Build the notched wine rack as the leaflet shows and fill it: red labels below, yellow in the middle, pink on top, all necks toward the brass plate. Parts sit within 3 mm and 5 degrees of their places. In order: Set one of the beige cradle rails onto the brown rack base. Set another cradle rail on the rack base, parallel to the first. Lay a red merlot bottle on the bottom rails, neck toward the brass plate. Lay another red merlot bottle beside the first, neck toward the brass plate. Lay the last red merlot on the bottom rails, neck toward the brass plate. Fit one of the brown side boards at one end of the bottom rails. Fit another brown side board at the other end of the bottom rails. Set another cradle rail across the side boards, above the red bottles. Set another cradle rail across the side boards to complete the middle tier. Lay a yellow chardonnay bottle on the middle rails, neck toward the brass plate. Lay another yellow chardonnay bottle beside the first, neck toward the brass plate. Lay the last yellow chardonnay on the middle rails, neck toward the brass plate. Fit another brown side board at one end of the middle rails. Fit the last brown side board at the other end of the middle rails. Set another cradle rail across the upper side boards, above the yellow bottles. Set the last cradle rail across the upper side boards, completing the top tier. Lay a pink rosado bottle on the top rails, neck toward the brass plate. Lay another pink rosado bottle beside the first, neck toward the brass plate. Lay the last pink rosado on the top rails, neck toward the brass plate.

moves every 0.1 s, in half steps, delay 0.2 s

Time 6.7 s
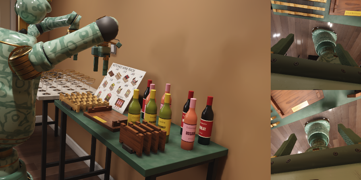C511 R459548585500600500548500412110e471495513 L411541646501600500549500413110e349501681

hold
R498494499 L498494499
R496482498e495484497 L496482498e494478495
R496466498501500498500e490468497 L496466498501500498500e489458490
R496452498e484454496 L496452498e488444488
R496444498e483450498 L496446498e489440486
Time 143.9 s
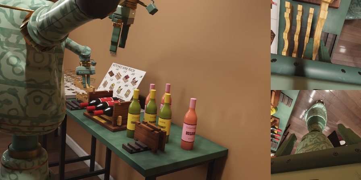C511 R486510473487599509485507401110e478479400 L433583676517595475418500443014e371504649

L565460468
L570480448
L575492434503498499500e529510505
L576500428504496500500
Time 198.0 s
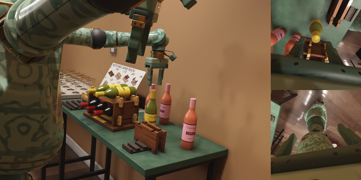C511 R500510407487599509484507401110e492480335 L527556576502600499423500436056e455507569

L498556499499502502500
L498564499
L498562499
L498548499
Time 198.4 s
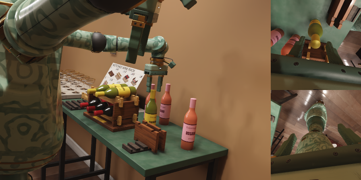C511 R500510407487599509484507401110e492480335 L527566576500600498423499437056e455513567

L498530499
L500514500
hold
hold
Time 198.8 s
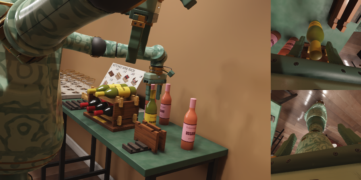C511 R500510407487599509484507401110e492480335 L527574576500600498423499437056e455516567

L498498499502500501460
L498498499502500501460
L500498500500500500460
L500498500500500500472
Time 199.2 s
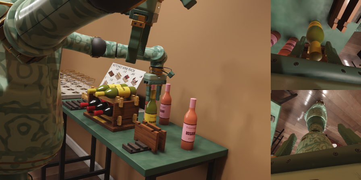C511 R500510407487599509484507401110e492480335 L527574576500600499423499437029e456516566

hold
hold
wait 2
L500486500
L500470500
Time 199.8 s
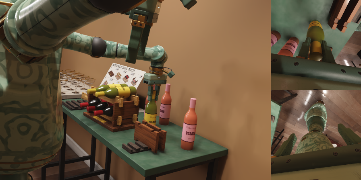C511 R500510407487599509484507401110e492480335 L527574576500600499423499437029e456516566

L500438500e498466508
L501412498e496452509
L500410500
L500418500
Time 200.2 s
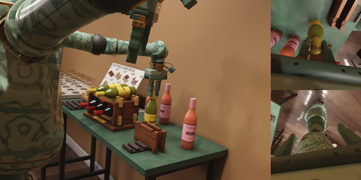C511 R500510407487599509484507401110e492480335 L527563576500600499423500437030e455510568

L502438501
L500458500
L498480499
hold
